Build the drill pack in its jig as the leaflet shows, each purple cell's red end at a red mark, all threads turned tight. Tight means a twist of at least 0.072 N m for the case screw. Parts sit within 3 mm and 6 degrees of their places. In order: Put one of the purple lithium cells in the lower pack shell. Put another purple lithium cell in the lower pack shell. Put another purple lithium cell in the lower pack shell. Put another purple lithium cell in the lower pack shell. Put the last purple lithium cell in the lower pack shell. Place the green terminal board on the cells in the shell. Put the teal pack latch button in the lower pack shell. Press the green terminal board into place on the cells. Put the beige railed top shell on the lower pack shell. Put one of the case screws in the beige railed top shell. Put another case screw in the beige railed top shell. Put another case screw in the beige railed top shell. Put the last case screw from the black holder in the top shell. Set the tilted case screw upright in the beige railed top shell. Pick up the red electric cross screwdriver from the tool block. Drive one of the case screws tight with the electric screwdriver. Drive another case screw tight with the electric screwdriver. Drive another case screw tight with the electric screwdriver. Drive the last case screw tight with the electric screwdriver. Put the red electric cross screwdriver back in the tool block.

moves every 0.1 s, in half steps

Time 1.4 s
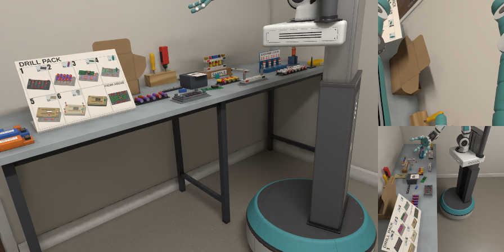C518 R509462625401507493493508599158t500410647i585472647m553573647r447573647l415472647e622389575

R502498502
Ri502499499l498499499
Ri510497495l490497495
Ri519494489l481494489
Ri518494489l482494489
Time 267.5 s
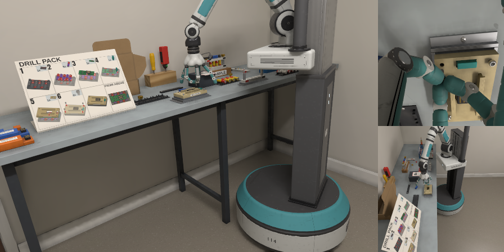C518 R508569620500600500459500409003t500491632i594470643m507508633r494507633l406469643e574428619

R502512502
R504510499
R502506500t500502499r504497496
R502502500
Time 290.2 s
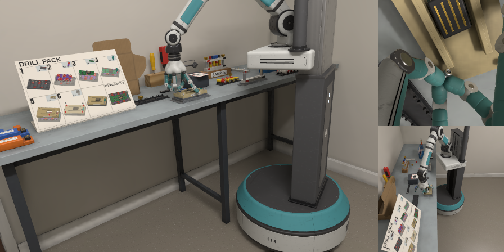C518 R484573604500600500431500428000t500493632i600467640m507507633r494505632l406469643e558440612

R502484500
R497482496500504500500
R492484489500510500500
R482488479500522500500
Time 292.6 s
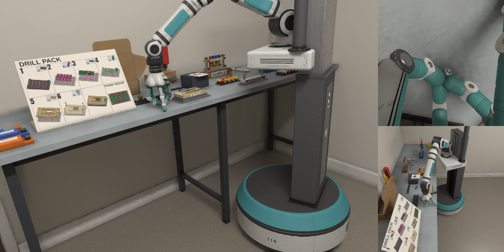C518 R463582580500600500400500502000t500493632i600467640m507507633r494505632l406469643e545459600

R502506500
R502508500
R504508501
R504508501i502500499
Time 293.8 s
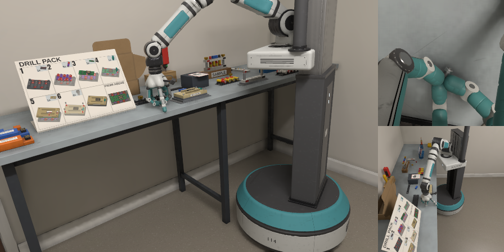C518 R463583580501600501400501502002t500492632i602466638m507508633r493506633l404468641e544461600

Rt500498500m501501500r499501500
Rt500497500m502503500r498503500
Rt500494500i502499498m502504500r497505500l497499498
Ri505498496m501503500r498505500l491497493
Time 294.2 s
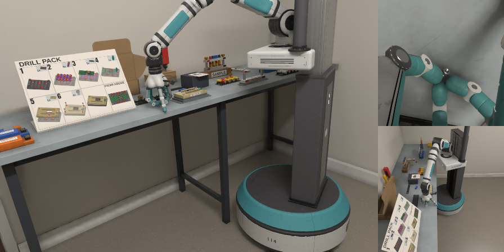C518 R463583580501600501400501502010t500488632i603466637m509510633r491509633l402468641e544461600

Ri505499496m500502500l489497492
Ri509498492r500502500l488497491
Rl486496489
Ri504499496
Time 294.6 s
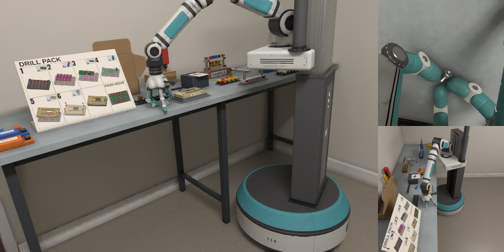C518 R463584580500600500400500502013t500486632i609465633m509511633r491512633l388464629e544461600

Ri504499496m500501500l496499497
Rl501500501
Ri504498496
hold
hold
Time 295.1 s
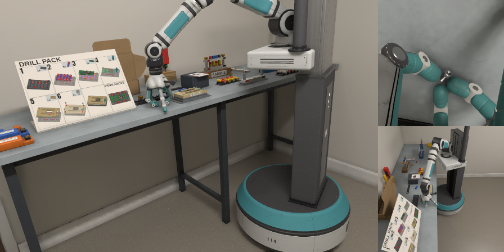C518 R463584580500600500400500502014t500486632i609464632m509512633r491512633l387463629e544461600

R502492502
R502486502i504499496
R502474500
R504466499
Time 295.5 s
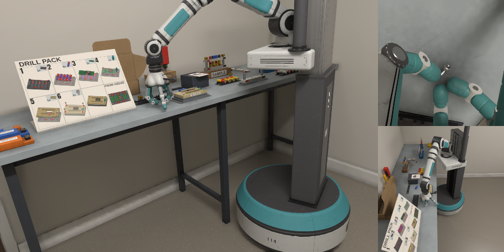C518 R463580580500600500400500502014t500486632i610464632m509512633r491512633l387463629e545459600

R504460499
R502460500
R502474502
hold
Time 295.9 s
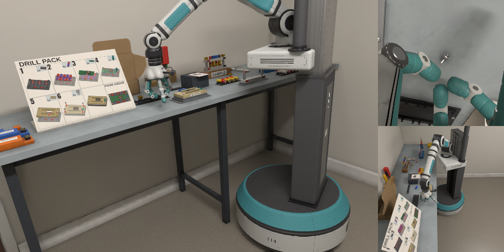C518 R463574580500600500400500502014t500486632i610464632m509512633r491512633l387463629e547455601

hold
R502498500
Rt500486507i505498495m495494500r505494500l501500500
Rt500481508i499500501m502503505r492512508l510503508
Rt500482506i490503508m503504505l515505511
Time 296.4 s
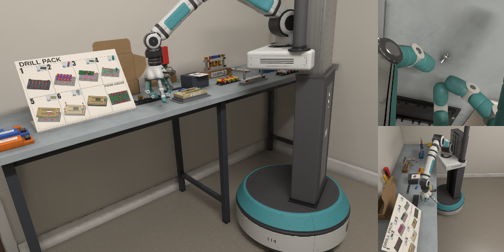C518 R463574580500600500400500502024t500472639i610464631m508511635r490514637l392464632e547456601

Rt500485503i486505511m505507506r491512507l515505511
Ri485505511m504506505r491513506l516505510
Ri484505510m503504505r490513505l516506509
Ri484505509m503504504r490513504l517506508
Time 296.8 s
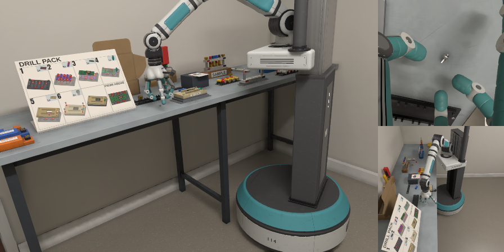C518 R463574580500600500400500502050t500461641i593470644m513518642r478530644l410471645e547456601

Ri486505507m503503504r491512503l517506507
Rt500497502m503504504l517506506
Rt500491505i494502502l515505504
Rt500491505i495501501l511504502
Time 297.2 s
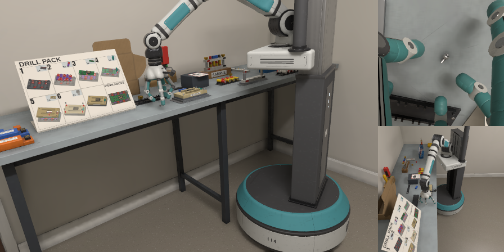C518 R463574580500600500400500502065t500455644i581474650m516522646r471539646l429477651e547456601

Ri495501501l508502501
Ri494502501l506502500
Rt500499501i494502501m495494501l506502500
Ri494502501m495493500l505502499
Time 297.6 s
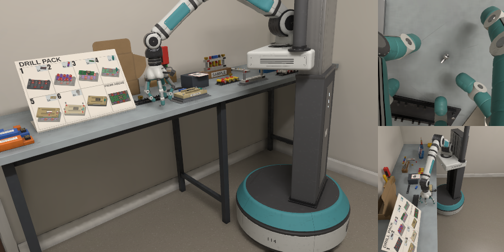C518 R463574580500600500400500502066t500451646i574476651m515521647r471539647l437480652e547456601

Ri494502501m491487492l505502499
Ri494502500m491487492l505501499
Ri494502500m491488491l506501499
Ri495502500m491489490l506501499
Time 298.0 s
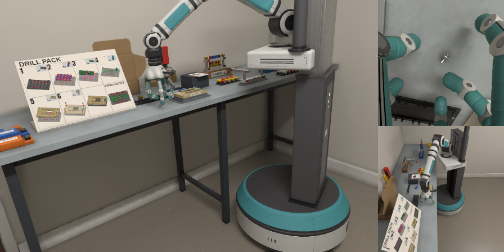C518 R463574580500600500400500502055t500451647i567478652m505506639r471539647l444481650e547456601

Ri494502500m492489490l505502498
Ri494502500m492489489l505502498
Ri495502499m493490488l505502498
Ri495502499m493491488l505502498
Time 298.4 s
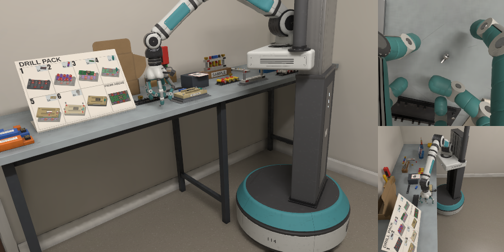C518 R463574580500600500400500502054t500451647i560480651m496494625r471539647l450484648e547456601

Ri495502499m494491487
Ri495502499m494492487l503501499
Ri495502499m495493486
Ri495501498m496494487r507491500
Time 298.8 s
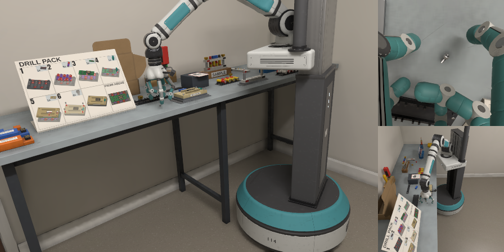C518 R463574580500600500400500502062t500451647i554483650m489485610r471539647l453485647e547456601

Ri495501498m497496489r504494502
Ri495501498m499498491r506493501
Ri495502498m500500493r510487495
Rm500500494r510487495
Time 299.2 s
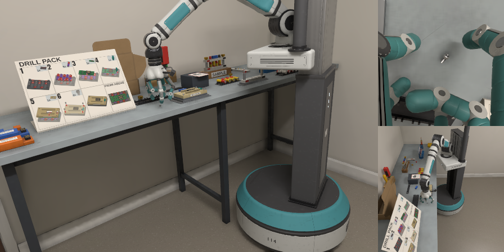C518 R463574580500600500400500502054t500451647i548484647m487482599r480528646l453485647e547456601

Rm500501494r510487494
Rm500501495r509487493
Rr509488493
Rr508488492
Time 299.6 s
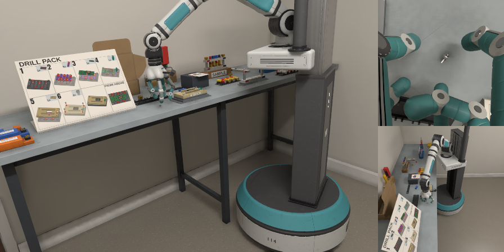C518 R463574580500600500400500502041t500451647i547485647m487483593r491513638l453485647e547456601

Rr508489491
Rr508489490
Rr507490490
Rr507491489
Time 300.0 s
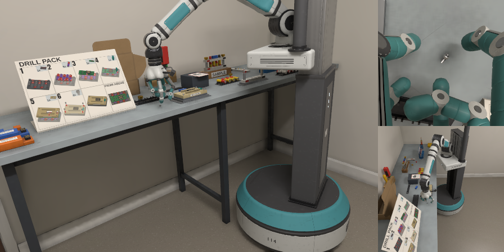C518 R463574580500600500400500502031t500451647i547485647m487483593r500501627l453485647e547456601

Rt500511500r506491488
Rt500509505r506492488
Rt500513503r505493488
Rt500523495r505493487
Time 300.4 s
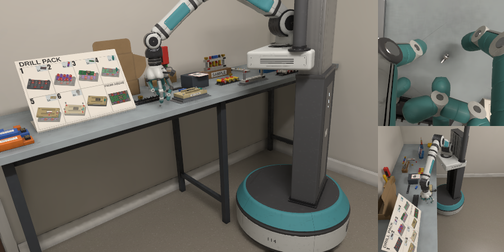C518 R463574580500600500400500502029t500462650i547485647m487483591r505493617l453485647e547456601

Rt500532486r505493487
Rt500530485r505494487
Rt500524486m501501504r504494487
Rt500519488r504494487
